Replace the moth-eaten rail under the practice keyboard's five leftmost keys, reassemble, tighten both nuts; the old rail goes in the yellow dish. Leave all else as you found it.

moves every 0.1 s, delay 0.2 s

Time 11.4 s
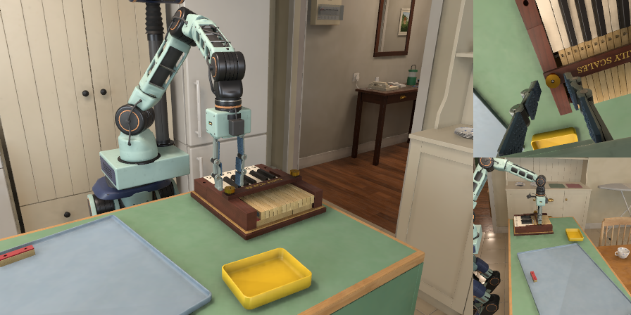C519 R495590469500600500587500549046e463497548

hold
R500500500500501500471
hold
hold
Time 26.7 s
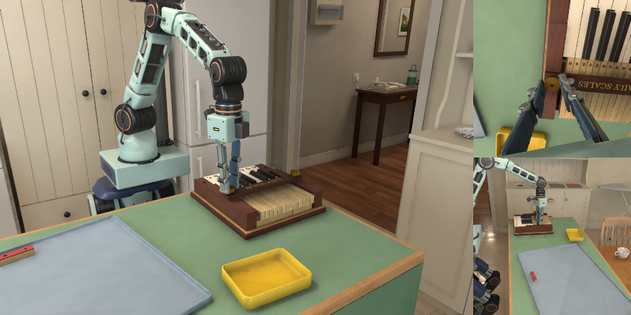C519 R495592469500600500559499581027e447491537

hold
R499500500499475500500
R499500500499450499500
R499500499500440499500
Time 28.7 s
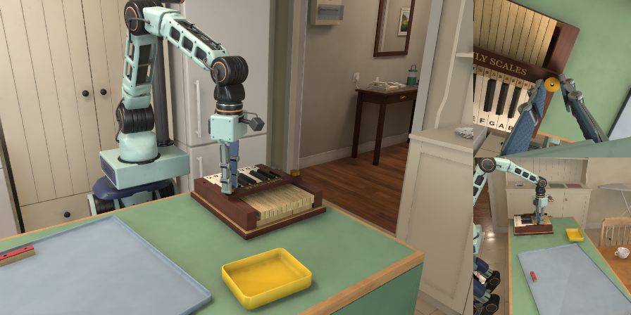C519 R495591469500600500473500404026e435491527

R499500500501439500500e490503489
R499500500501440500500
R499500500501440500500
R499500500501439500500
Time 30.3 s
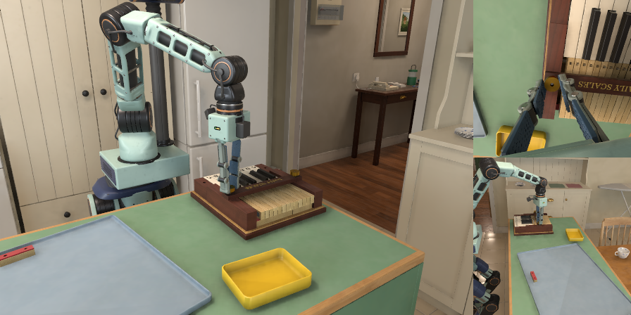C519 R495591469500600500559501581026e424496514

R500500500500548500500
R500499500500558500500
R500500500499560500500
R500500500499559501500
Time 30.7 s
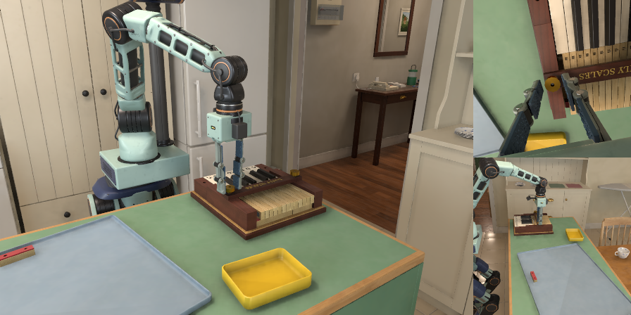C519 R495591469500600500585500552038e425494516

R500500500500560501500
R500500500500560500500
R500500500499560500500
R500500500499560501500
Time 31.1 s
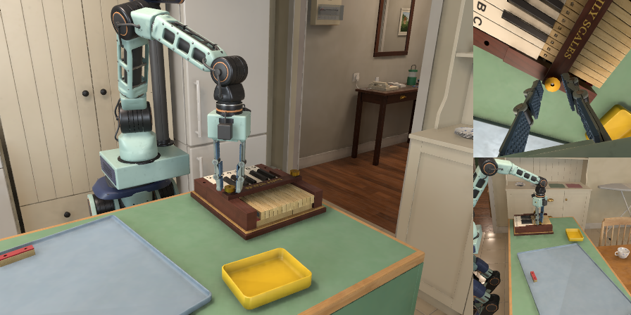C519 R495591469500600500590500456038e430492522

R500500500500560501500
R500500500500560500500
R500499500500559500500
R500500500500560501500
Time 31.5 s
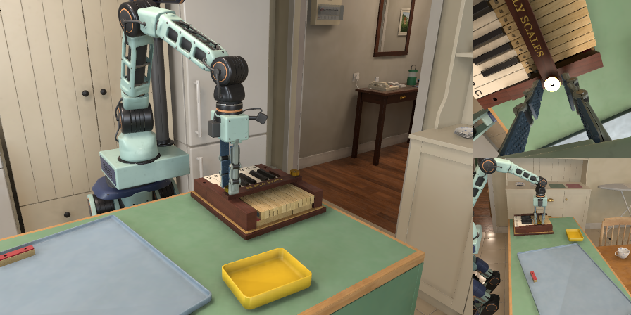C519 R495591469500600500532500405038e433491525

R500500500500559501500
R500500500499559500500
R499500500499560500500
R500500500500560501500
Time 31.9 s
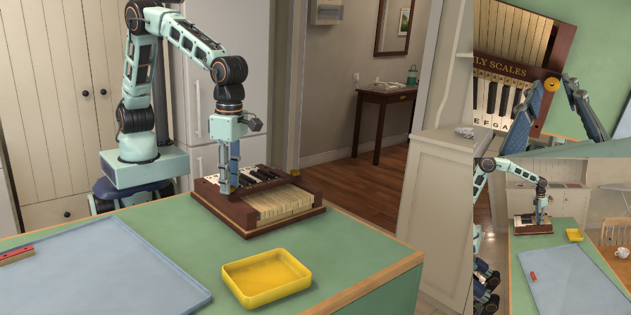C519 R495591469500600500447500415038e436491528

R500500500500560501500e505500503
R500500500500559500500
R499500500499560500500
R501500500500559500500
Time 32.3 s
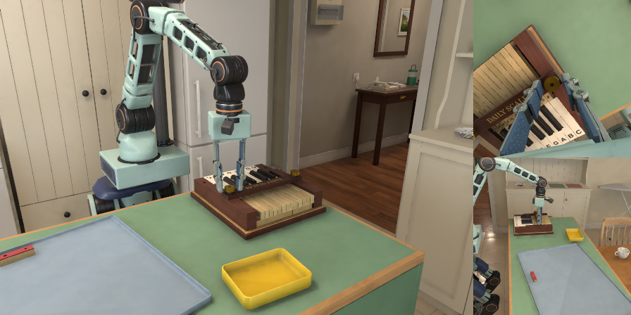C519 R495591469500600500401500487038e439491530

R501500500500560501500
R500500499500561501500
R500500500500561500500
R500500500499560500500
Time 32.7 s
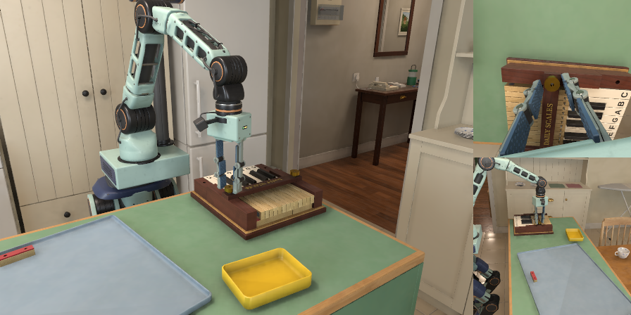C519 R495591469500600500428500569038e442491532

R500500500499559501500
R500500500500560501500
R500500500500557500500
R500500500500542500500
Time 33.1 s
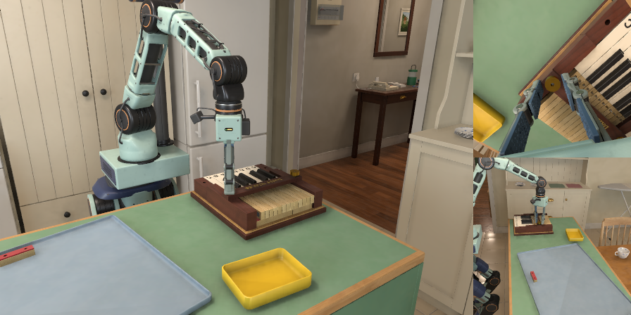C519 R495591469500600500509500600038e445491535

R500500500500527500500
R500500500500519500500
R499501500500518501500e512503509
R499502500500518501500e527508518
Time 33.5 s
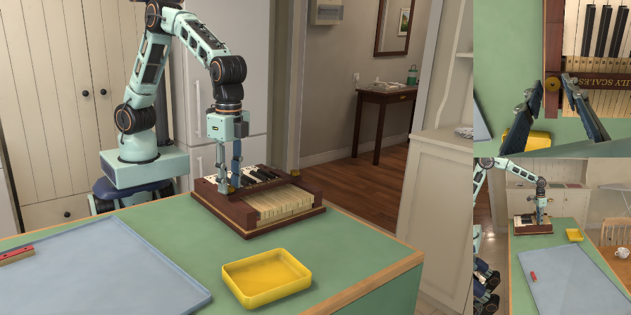C519 R495591469500600500567500574038e447491537

R501501501500518500500e536513525
R501499500500514500479e530513521
R500498499499507500500
hold
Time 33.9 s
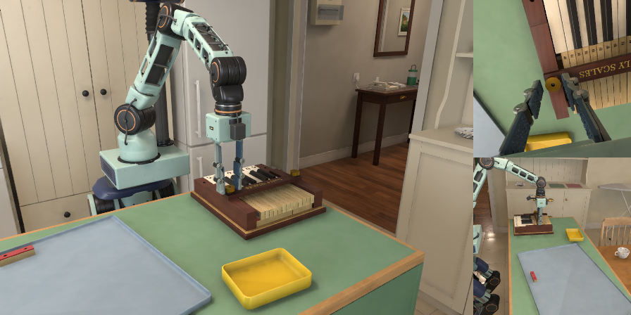C519 R495592469500600500585500553038e457494544

hold
hold
hold
hold
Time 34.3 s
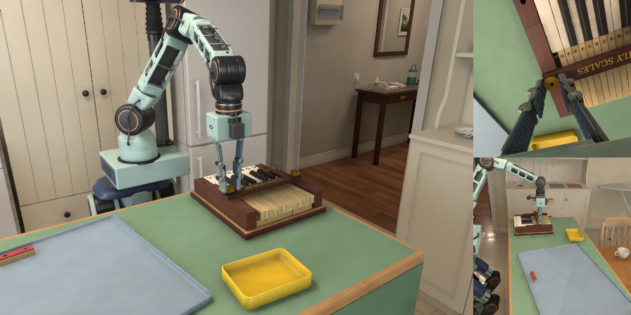C519 R495591469500600500588500548026e460496547

hold
R499500500500475500500
R499500500500450500500
R499500499500441500500
R499500499500440500500
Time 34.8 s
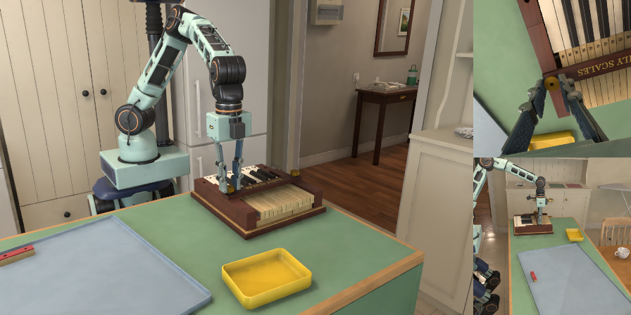C519 R495591469500600500580500560025e459495546

R499500499500440500500
R499500499500440500500
R498499499501440500500
R498499499501440500500
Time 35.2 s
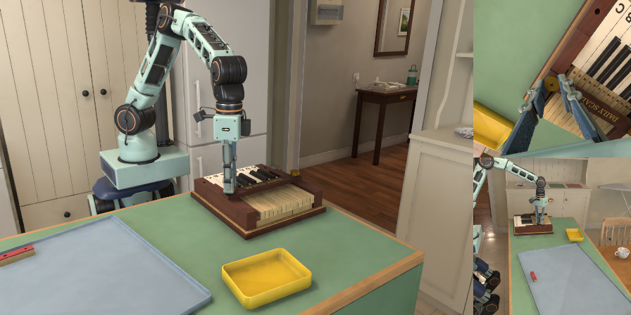C519 R495591469500600500504500600025e454493542

R499499499500440499500
R499499499500440499500
R499499499501440500500
R499499499500440500500
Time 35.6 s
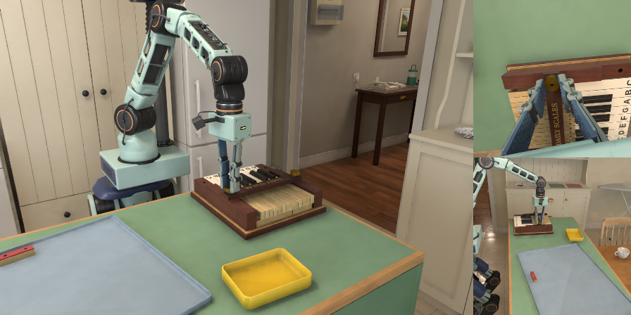C519 R495591470500600500425500566025e449492539

R499499499500440499500e494498495
R499499499500440499500
R499499499500439499500
R499499499500440499500
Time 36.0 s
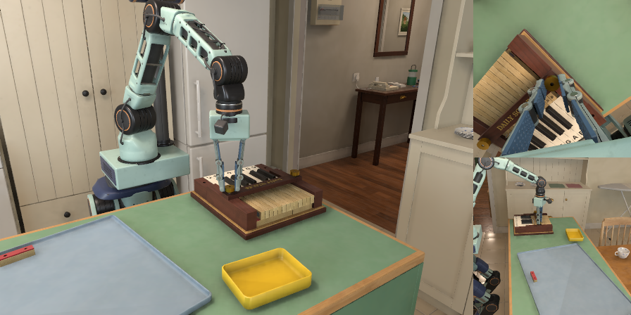C519 R495591470500600500404500471025e445491536

R500499499501440500500
R500499499501440500500
R500499499501440499500
R500499499500440499500
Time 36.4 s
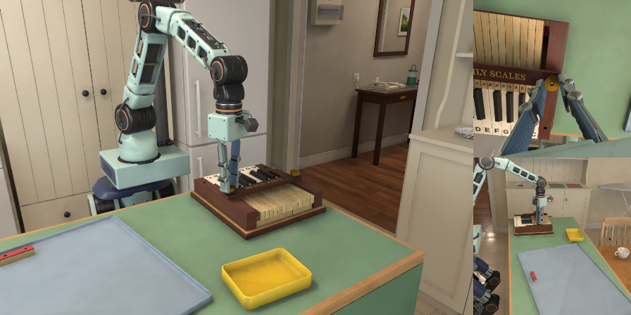C519 R495591469499600500453500412025e443491534

R500499500500440499500
R500499500501440499500
R500499500501440499500
R500499500501439499500
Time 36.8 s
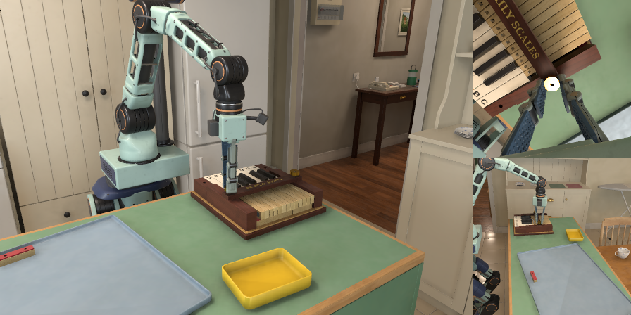C519 R495591469500600500539500408025e440490531

R500499500500439500500
R500499500500440500500
R499499500501441499500
R499499500501443499500e495501496
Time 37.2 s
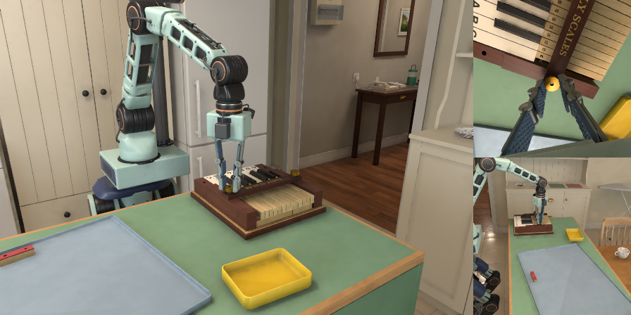C519 R495591469500600500597500474025e437491528

R499499501500456500500
R500500501500472500500
R499501500500481500500
R499501500501482500500e488503487
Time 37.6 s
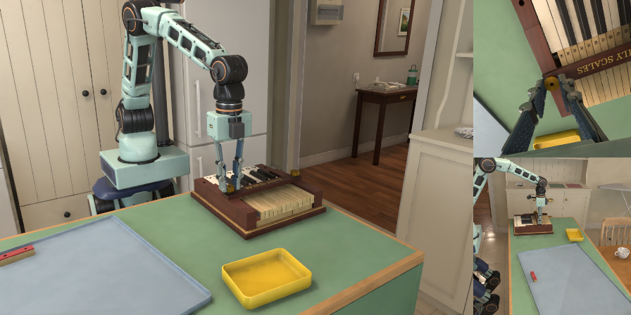C519 R495591469500600500587500550025e434491526

R499501501501482500500e477508475
R499501501501482500500e471513467
R500499501500485500500e474513471
R499496500
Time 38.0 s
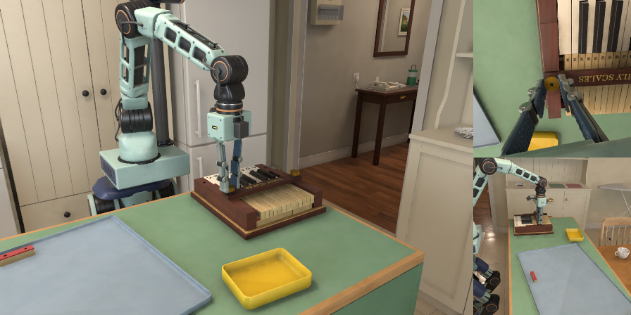C519 R495591469500600500569500572025e429493521

R499495500
hold
R500499500500500500500
hold
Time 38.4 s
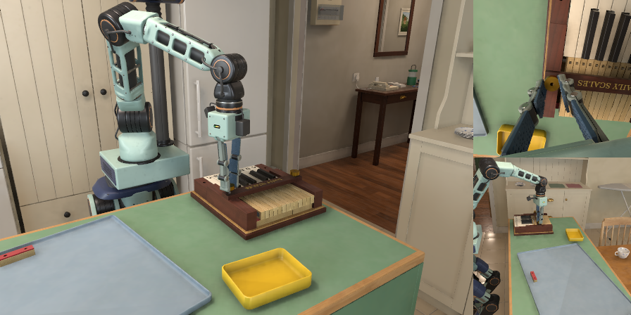C519 R495590469500600500559500581025e423496514

hold
R500489500500503500500
R501480497500509500500
R503482488500525500500
R506491479500541500500
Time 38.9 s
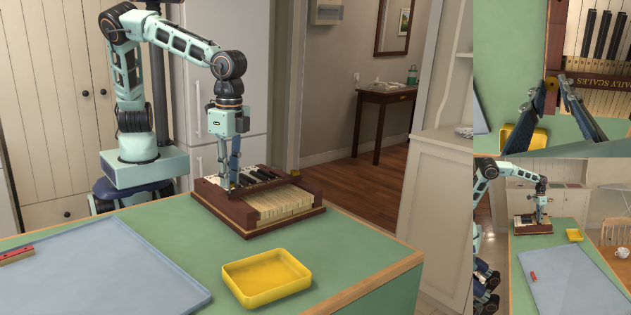C519 R495587469500600500562500579025e423495514

R507497474500549501500
R507498474500550501500
R507499474499549500500
R506500473499550500500
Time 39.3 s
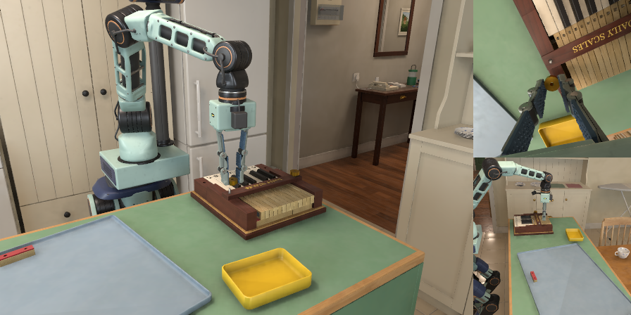C519 R497583460500600500596500529025e427497513

R506501473499550500500
R506502474499550500500
R506505474499550501500
R506509476499550501500
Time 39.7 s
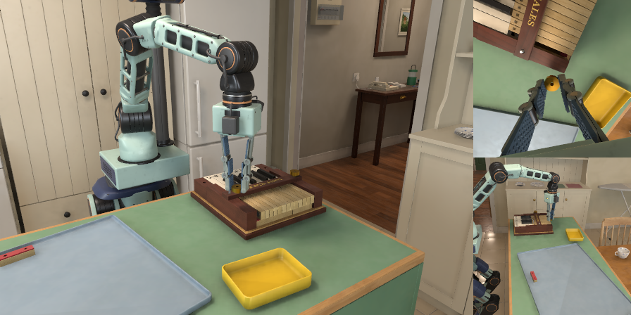C519 R499583448500600500590500457025e435502509

R506514477499551500500
R505517481499550500500
R503521485499549500500
R503524488499550500500
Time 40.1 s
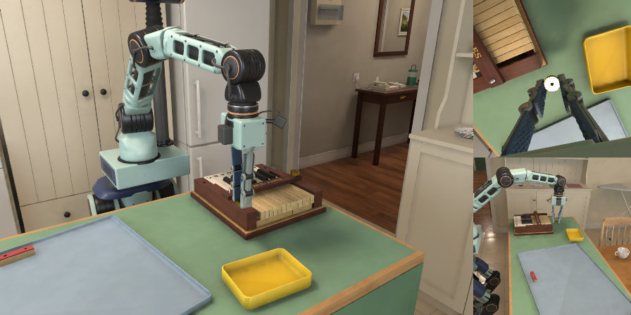C519 R502587438500600500536500407025e443510504

R502525491500551500500
R501526494500550500500
R501527496499547500500
R500527499499540500500e505505497
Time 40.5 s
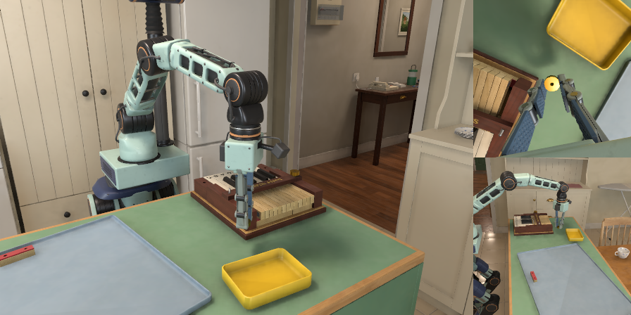C519 R503599433500600500455500411025e449516502

R500524500500524500500
R499520500500509500500
R500515500
R500510500
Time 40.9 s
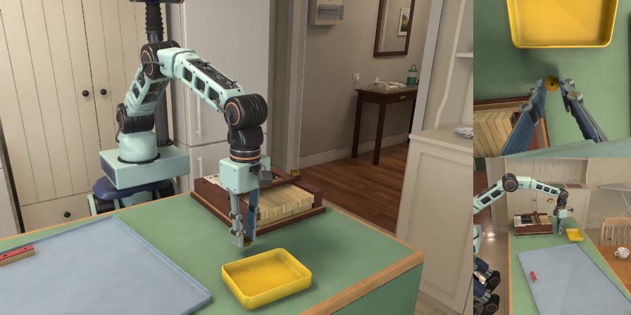C519 R503609433500600500425500434025e451518501

hold
hold
R500501500
R500500500500500500514
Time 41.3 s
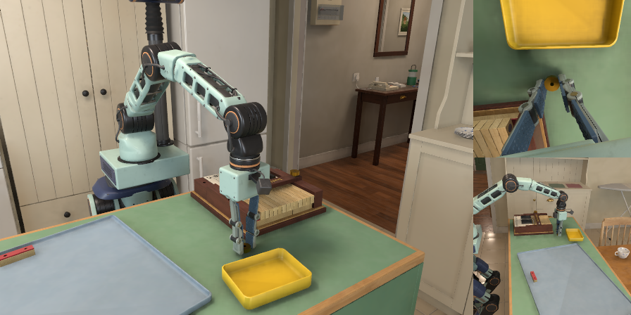C519 R503612433500600500425500434025e451519500

R500499500
hold
hold
R500497500
R500484500500505500500
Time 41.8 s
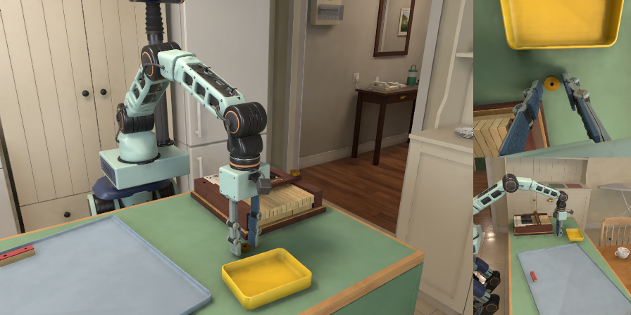C519 R503612433500600500425500434039e451519501

R501469501500512500500
R503456506500529501500
R507452513501545501503
R514457524500552500500
